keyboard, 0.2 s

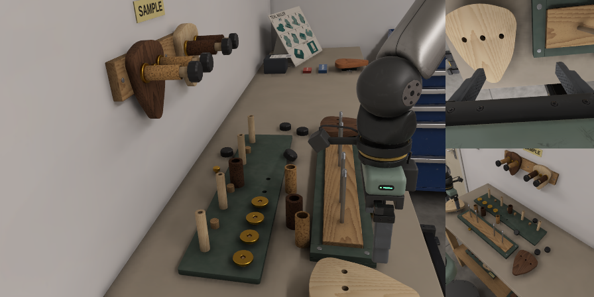R 203 374 469, 1 100 0, 25 0 97, 110. Base. Camera 482, -4 42 91, 100 9 0

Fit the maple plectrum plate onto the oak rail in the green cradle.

> a8 f14 s39
